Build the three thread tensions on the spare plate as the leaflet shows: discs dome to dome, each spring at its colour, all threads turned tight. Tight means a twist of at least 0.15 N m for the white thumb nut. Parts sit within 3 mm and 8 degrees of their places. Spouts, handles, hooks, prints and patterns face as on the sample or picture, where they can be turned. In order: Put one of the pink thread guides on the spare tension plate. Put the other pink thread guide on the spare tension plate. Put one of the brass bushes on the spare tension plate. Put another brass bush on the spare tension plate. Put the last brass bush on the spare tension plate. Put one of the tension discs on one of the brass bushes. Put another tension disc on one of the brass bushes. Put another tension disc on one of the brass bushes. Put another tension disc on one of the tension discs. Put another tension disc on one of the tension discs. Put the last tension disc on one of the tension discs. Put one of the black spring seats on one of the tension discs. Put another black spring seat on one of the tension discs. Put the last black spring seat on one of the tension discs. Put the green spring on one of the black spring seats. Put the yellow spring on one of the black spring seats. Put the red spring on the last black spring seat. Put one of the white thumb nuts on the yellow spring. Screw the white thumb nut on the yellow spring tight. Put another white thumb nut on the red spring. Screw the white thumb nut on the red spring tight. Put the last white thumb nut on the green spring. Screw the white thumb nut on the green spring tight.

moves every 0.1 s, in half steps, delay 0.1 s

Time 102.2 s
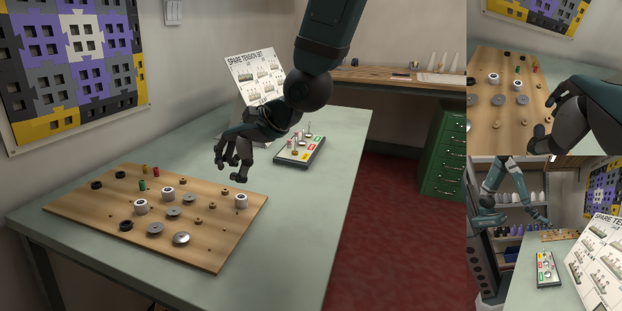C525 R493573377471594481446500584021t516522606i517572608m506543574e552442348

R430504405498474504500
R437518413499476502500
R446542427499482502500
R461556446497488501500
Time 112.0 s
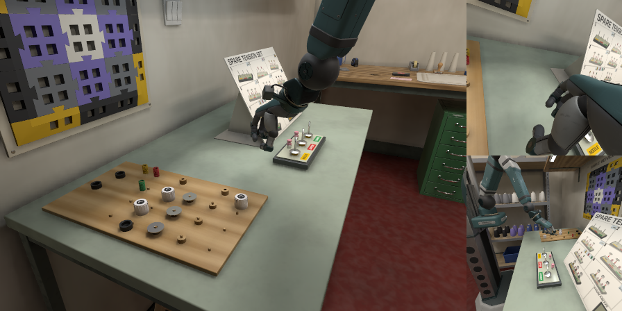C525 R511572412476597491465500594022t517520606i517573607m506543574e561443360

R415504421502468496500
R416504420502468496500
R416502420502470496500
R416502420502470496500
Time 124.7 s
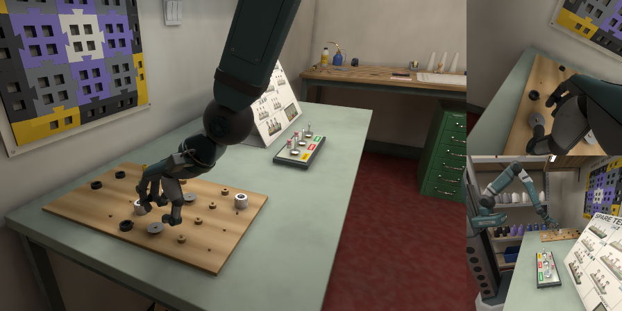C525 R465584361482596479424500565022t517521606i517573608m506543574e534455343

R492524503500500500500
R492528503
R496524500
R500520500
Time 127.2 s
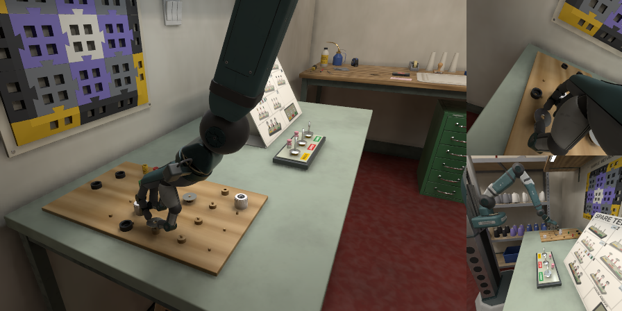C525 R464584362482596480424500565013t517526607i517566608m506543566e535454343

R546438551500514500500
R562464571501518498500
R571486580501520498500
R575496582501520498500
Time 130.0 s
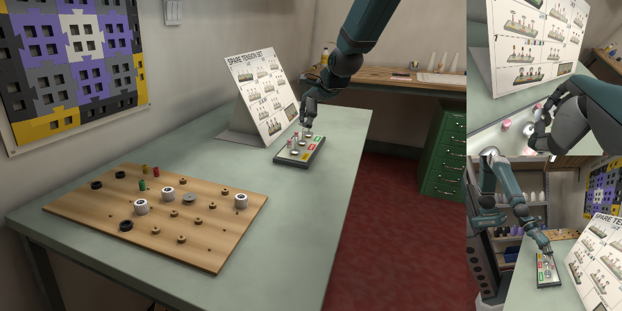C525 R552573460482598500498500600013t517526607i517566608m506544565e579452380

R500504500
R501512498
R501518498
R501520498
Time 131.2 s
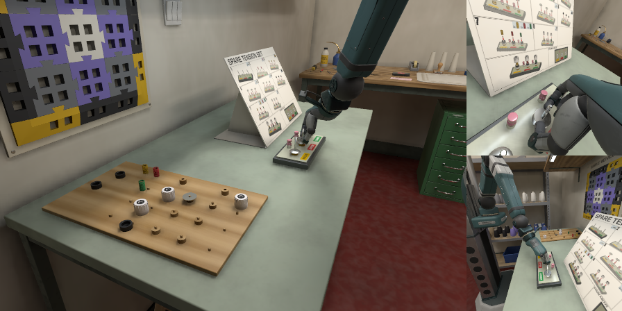C525 R552586460469595505515500599013t517526607i517566608m506544565e578460387

Rt500498500i500502500
Rt499495501i499505500
Rt499496500i499507500m500500502
Rm500499505
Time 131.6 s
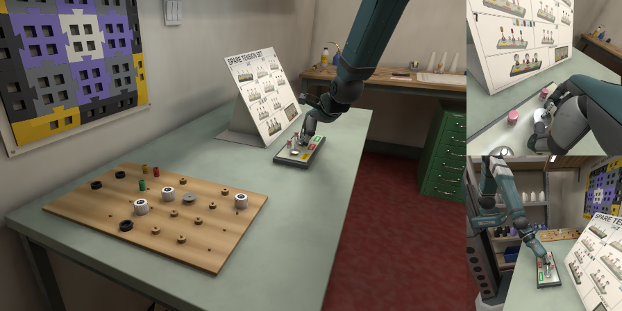C525 R552586460469595505515500599019t517523607i517569608m506544565e578460387

Ri500502499m500500506
Rm500500506
Rm500500504
Rm500500503
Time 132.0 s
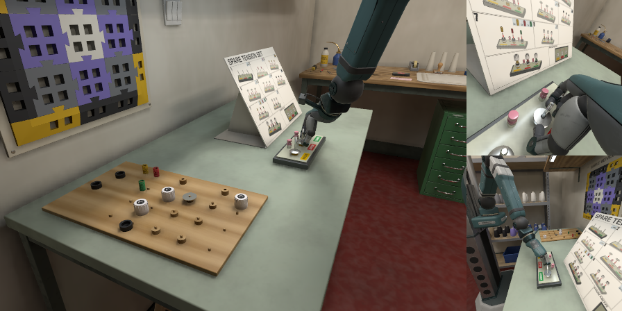C525 R552586460469595505515500599021t517522607i517572607m506544572e578460387

hold
hold
R500484500
R500464500t500499500i500501501
R497434496
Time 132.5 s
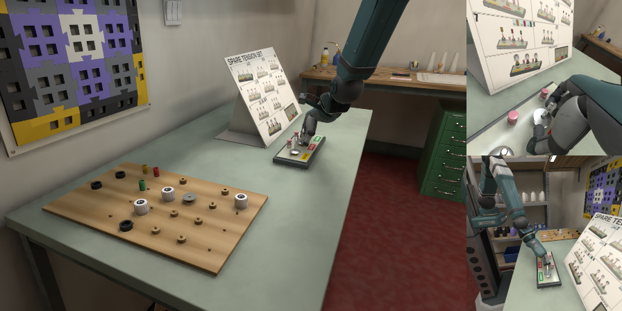C525 R552584460469595505515500599022t516521607i517572607m506544574e578458386

R489418487500498500500i500501500
R462438464500490500500
R435472439498482499500
R419494426498478499500
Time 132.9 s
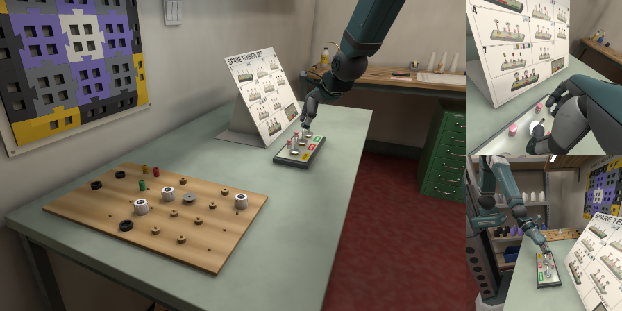C525 R547571455468595504511500599023t517521607i517574608m506544574e577449376

R416500422500478500500
R417504421500476500500
R415504421501476498500
R413504421499474497500
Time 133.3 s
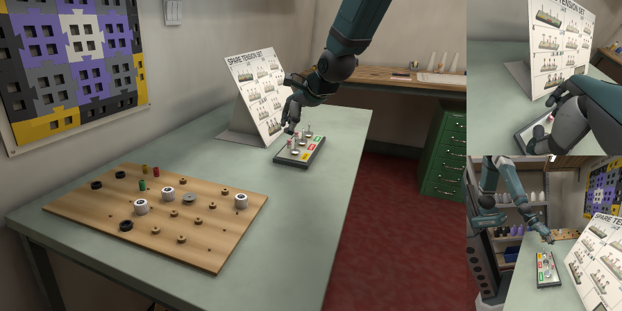C525 R530571439469595499494499600023t517521607i517574608m506544574e570446370

R413502421498474499500
R415502421498474499500
R416502420500474500500
R414504419500474500500
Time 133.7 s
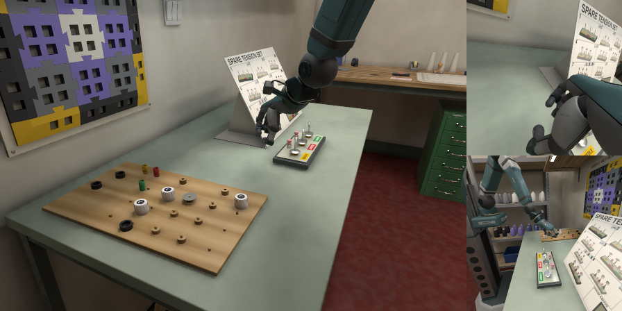C525 R513572422472596493475500597023t517521607i517574608m506544574e562445364

R414504419500472500500
R414504419501472498500
R416502420501474498500
R416502420498474499500
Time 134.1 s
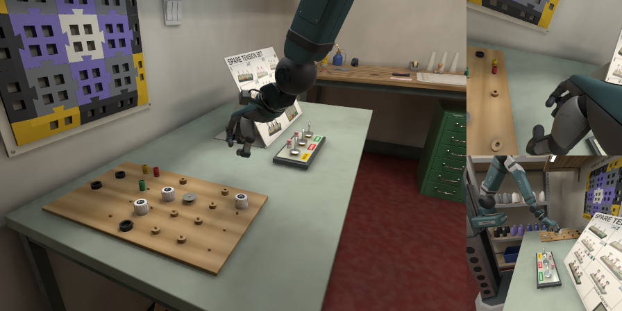C525 R496573406475596488457499590023t517521607i517574608m506544574e554446358

R417508421500476500500
R427530428500478500500
R440550442500482500500
R462552464500490500500
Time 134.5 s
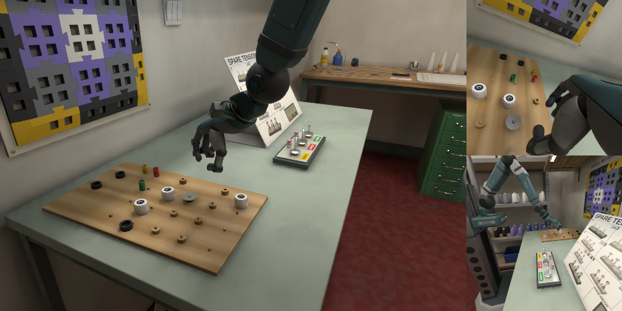C525 R481577391478596484442500582023t517521607i517574608m506544574e544450354

R483540484
R497522494
R499508497500500500500
hold
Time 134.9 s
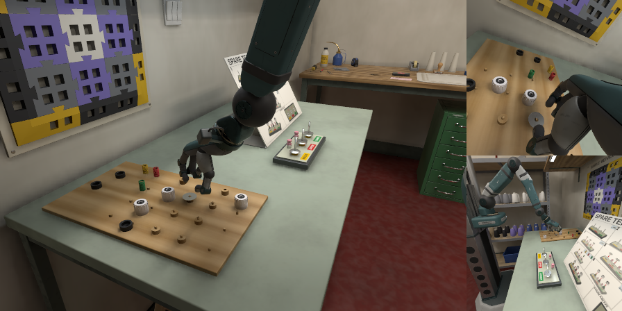C525 R478584387478596483440500580023t517521607i517574608m506544574e540455355

hold
R496506503
R493516505
R491524504
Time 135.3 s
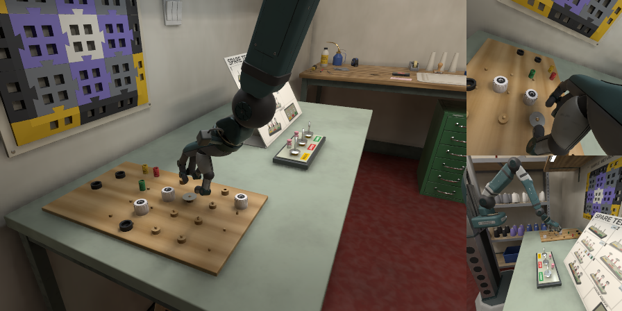C525 R477585388478596483440500580023t517521607i517574608m506544574e539456356

R494528503
R496524503
R499520502
R500510500
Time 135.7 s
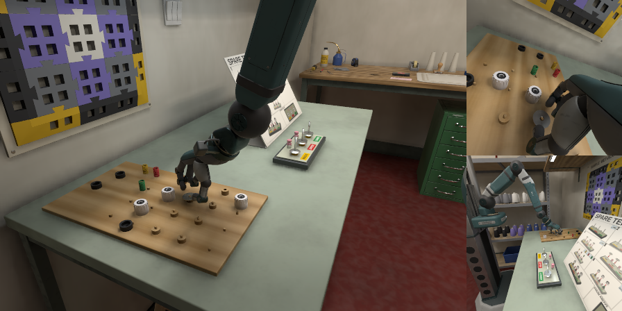C525 R476590388478596483439500580023t517521607i517574608m506544574e537460357

hold
hold
R500500500t500505500i500495500
hold
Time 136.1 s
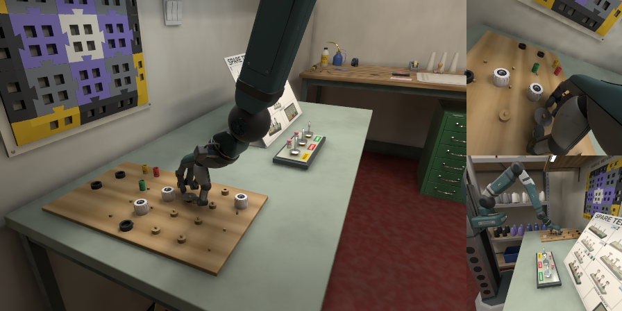C525 R476591388478596483440500580021t517522607i517572608m506544574e537460358

Ri501495500
Rt501502500i501495500
hold
Rt500498500i499500500
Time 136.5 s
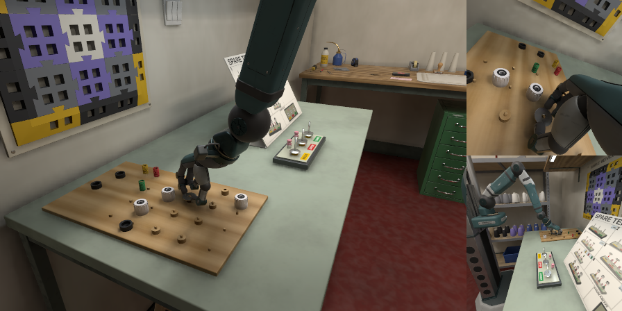C525 R476591388478596483440500580015t517525607i518567608m506544574e537460358

Rt500500499i500499499m500500499
Rt499502499i500498499m500500497
Rt500503499i501496499
Rt500503499m500500497
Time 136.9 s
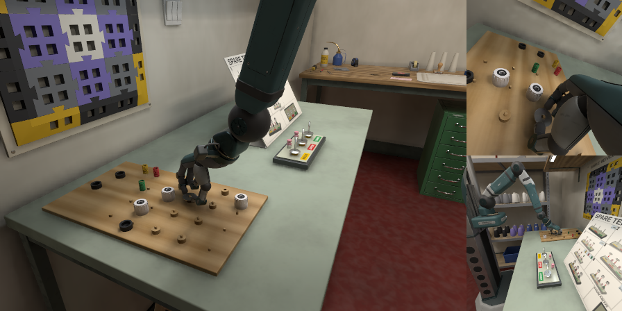C525 R476591388478596483440500580014t517526606i518566607m506544572e537460358

Ri500496499m500500497
Rt500503499i500496499m500500497
Rm500500497
R500498500m500500497
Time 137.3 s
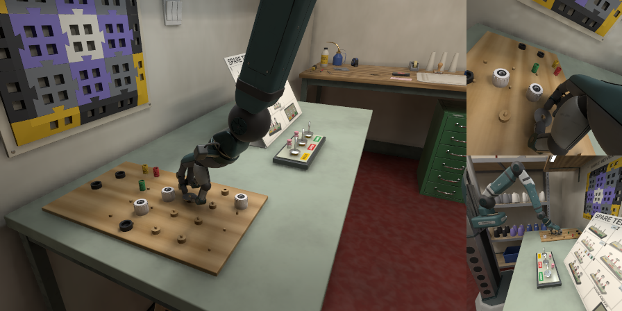C525 R476591388478596483439500580014t517526607i517566607m506544568e537460358

R500486500
R502468501m500501497
R508438506500502500500t500501499
R518416516500504500500t500500499i501497499m500500501
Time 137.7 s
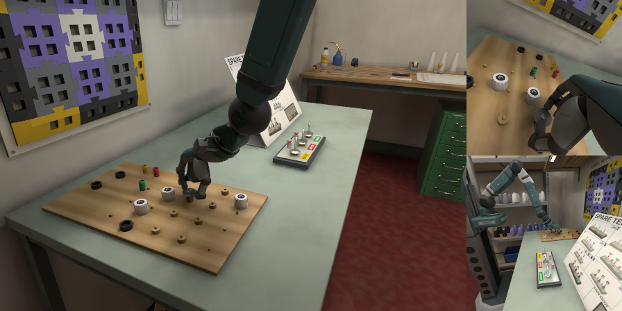C525 R476584389478596484440500580014t517526607i517566608m506545565e540455356

R542426536500510500500
R567452553501516498500
R581478565501518498500i500497499m500500502
R585494570502520496500
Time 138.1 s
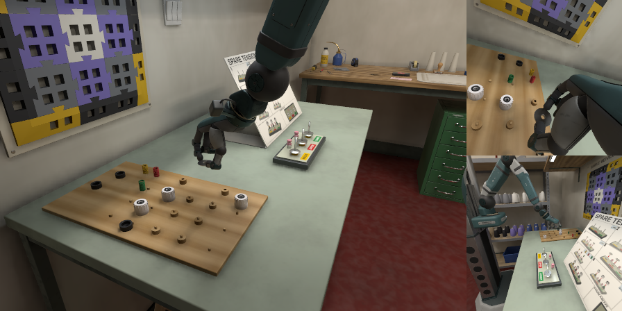C525 R488573399477596487448500586014t517526606i518566608m506544567e551446356

R589500571502520496500
R590500574502520496500t500502500
R590500574502520496500t500502499m500500499
R590500574500520496500t500503499i501496498m500500498
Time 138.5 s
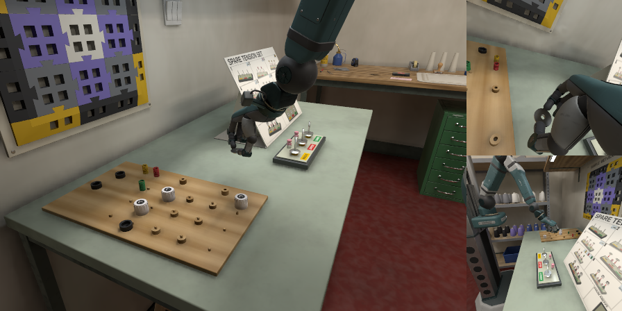C525 R506573413477597491461500592014t517526607i517566608m506544568e559445362

R592500575500520496500
R592500575502520496500m500500498
R593500573502520496500
R591500572502520496500
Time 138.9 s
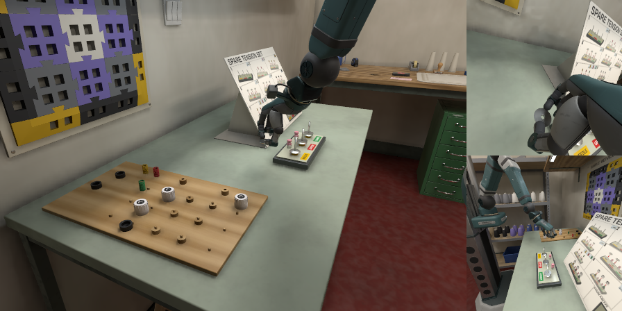C525 R525573428479598495476500597014t518526607i518566608m506544565e567445368

R589500571502520496500
R585500567502518496500
R564502550500512496500
R542506531499508497500
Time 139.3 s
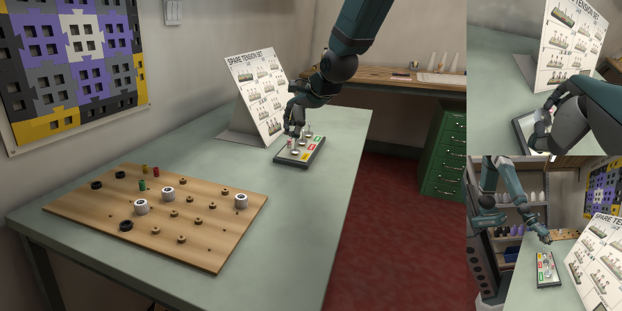C525 R540573441481598497488500599014t518526607i518566608m506544565e574446373

R521504516t499502499
Rt499501499i500497499m500500501
Rm500500502
hold
